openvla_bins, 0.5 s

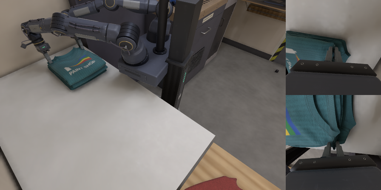R -458 -356 1233, 21 78 59, -70 -30 65, 17. L -626 -227 1116, 21 79 58, -69 -30 66, 7. Base. Camera 756, 0 -66 -75

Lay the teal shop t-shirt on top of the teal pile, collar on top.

125 125 129 133 122 133 73 125 125 129 135 123 133 69 128 128 128
